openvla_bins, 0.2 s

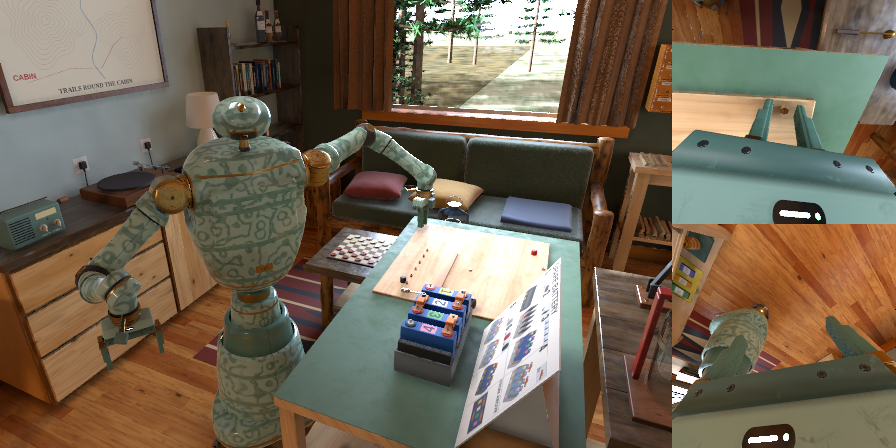R -502 330 1126, -3 88 48, -87 22 -44, 110. L 360 -4 1868, 2 91 41, 58 -34 74, 30. Base. Camera 802, -2 -91 -41

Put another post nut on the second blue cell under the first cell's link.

128 128 128 128 128 128 255 128 128 128 128 130 129 1 128 128 128
